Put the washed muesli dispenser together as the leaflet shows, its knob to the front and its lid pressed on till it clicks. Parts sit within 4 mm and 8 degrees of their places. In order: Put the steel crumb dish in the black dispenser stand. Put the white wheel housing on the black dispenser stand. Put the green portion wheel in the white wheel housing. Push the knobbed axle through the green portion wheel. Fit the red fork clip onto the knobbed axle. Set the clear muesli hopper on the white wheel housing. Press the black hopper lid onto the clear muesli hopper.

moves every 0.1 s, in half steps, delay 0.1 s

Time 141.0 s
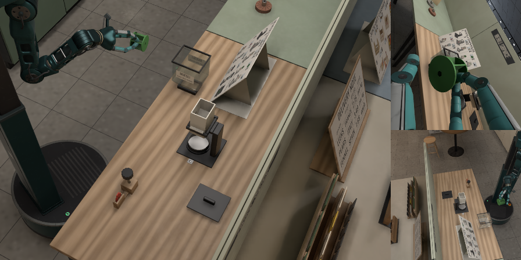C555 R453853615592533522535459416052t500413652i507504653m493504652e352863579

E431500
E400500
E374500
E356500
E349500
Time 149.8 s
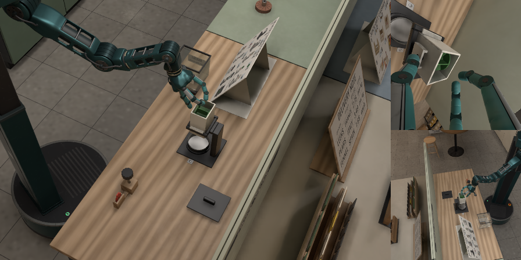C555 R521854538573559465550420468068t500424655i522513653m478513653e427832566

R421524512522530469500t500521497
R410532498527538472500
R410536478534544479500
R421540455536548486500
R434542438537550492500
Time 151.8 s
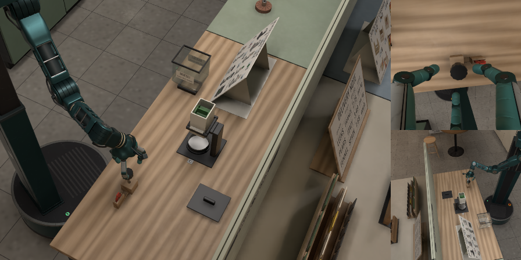C555 R453892485504600496410502457076t500454652i540523653m460523652e397839532

hold
hold
hold
hold
R500508498t500503500i498499500m502499500
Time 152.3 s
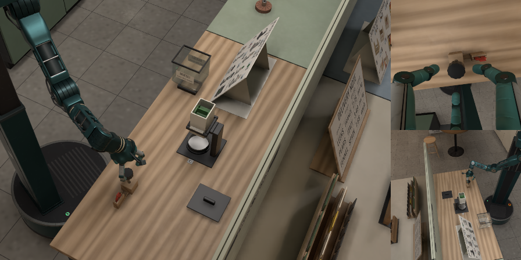C555 R453892484502600499409502459076t500454652i540523653m460523652e397839531

R502518498t500505500i496497500m504498500
R502522498t500505500
R500524500500500498500t500505500i496497500m504498500
R500524500t500505500i496497500m504498500
R500524498t500505500i496497500m504498500
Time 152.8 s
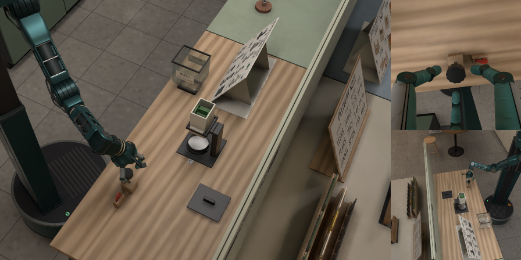C555 R453897484503600499409502459066t500460653i536521653m464521652e397839531

R502522498t500505500i495497500m504498500
R502520498t500505500i495497500m504498500
Rt500505500i495497500m504498500
R500502500t500505500i495497500m504498500
Rt500505500i495497500m504498500
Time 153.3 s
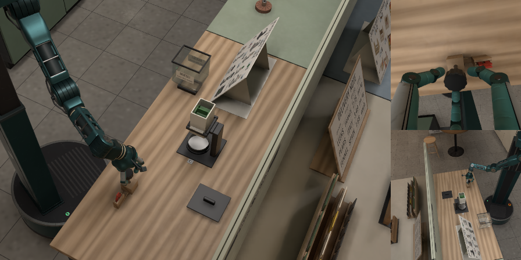C555 R453902483503600499409502459051t500467652i529517653m469518652e397838530

Rt500505500i495497500m504498500
Rt500505500i495497500m504498500
Rt500505500i495497500m504498500
Rt500500499i499500500m501499500
Rt500513494i483490492m516491493
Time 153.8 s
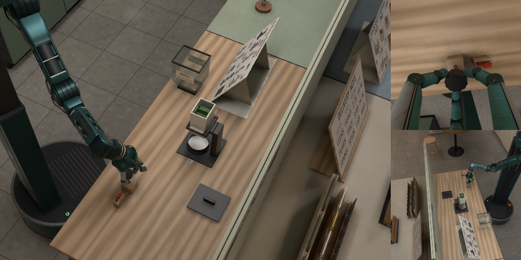C555 R453902483503600499409502459041t500473653i524514653m473516653e397838530

Rt500525487i469482480m531482482
Rt500534481i459476468m540477471
R500496500i460477469
R498482500i461477470
R498468500
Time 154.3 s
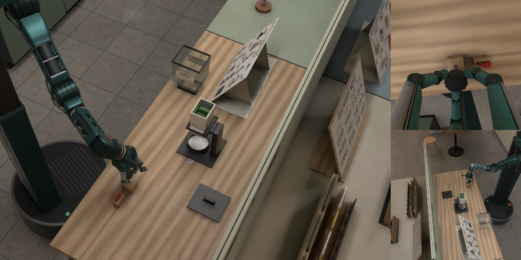C555 R453900483503600499409502459036t500475651i522513652m475515651e397838531

R498456502
R498448502498500500500
R498446502
R499446506496496503500
R502454518485484507500
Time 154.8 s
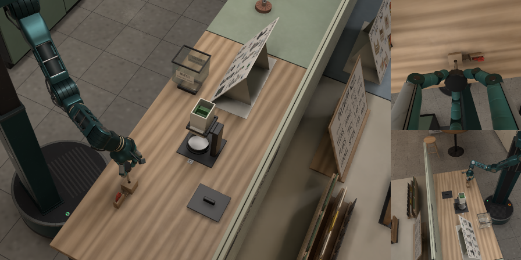C555 R452888484503600498409501458036t500475651i522513652m475515651e397839531

R505464532470472512500
R505476544459462517500
R507484552451456520500
R506488556447452521500
R506490556445452522500
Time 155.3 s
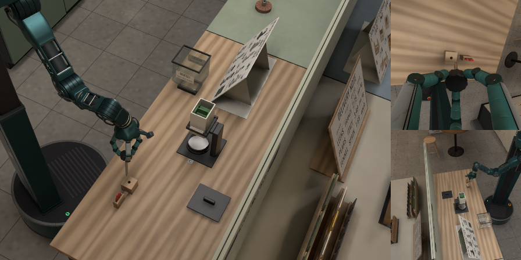C555 R454881493496592462429471436036t500475651i522513652m475515651e399846543

R505490554445452522500
R503490554446452524500
R503490553446452524500
R505490552445452522500
R502490551445452522500
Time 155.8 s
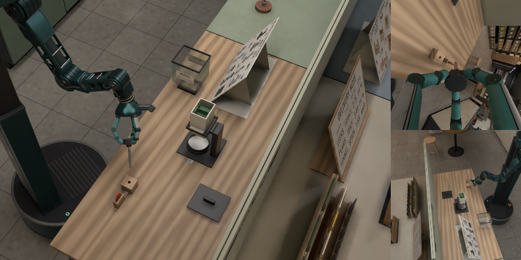C555 R455876508511557418474422443036t500475651i522513652m475515651e390858569

R500492551446452524500
R500492549445452522500
R502490549445452522500
R501490545449454521500
R502492540455458518500
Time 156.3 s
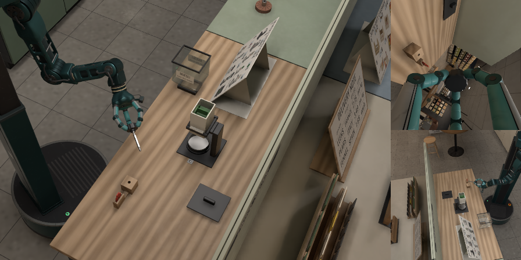C555 R457873521540520411508402482036t500475651i522513652m475515651e374863578

R500494531464468514500
R500496520475480509500
R500498510489490504500
R500500502
R500500500500500500500
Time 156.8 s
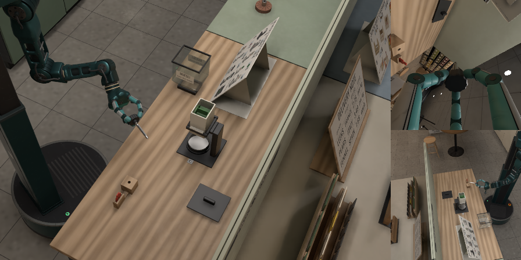C555 R457871527558504419519402509036t500475651i522513652m475515651e362864580

hold
R500502500
R500510498e500510500
R500526498e500526500
R500540500e500538500
R500548502e498542500
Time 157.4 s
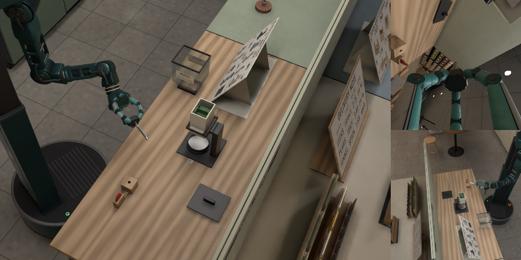C555 R457874527558504418518402508036t500475651i522513652m475515651e362866580

R500550500e498542500
R500544500e498542500
R500532500e500542500
R500514500e502530500
hold
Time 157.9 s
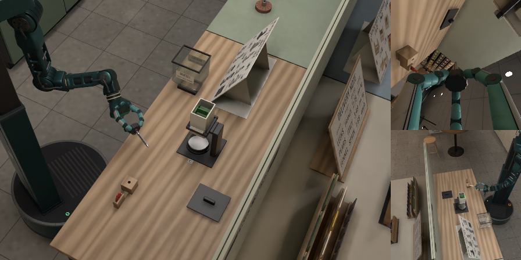C555 R457886527558504418518402509036t500475651i522513652m475515651e362878580

R500500500
hold
hold
R505498505491498508500
R510496510483496516500
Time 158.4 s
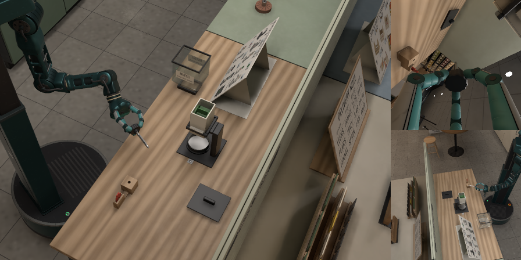C555 R457887527558504418519402509036t500475651i522513652m475515651e363879580

R518494517470494525500
R525492523460494533500
R530490528451492541500
R531488530448490544500
R531488530446490546500
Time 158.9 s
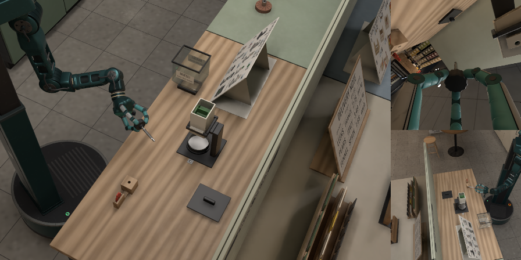C555 R464885533564494423545422543036t500475651i522513652m475515651e370879581

R533488530446490546500
R533488530446490544500
R532486528446490544500
R533486530446490546500
R531486530446490544500
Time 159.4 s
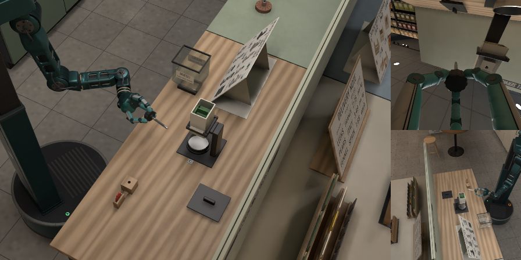C555 R473881541575487435561478576036t500475651i522513652m475515651e376878582

R530486528446490544500
R530486528446490544500
R533486530446490544500
R533486530448490544500
R530486526451490541500
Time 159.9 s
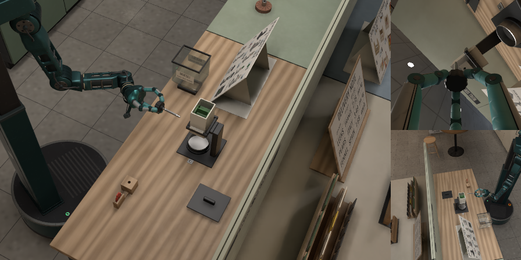C555 R483877550586492449549544575036t500475651i522513652m475515651e378878583

R525488523455492538500
R518492517465494528500t500531483i460479470m539477471
R511494512479496517500
R505496505489498508500
hold
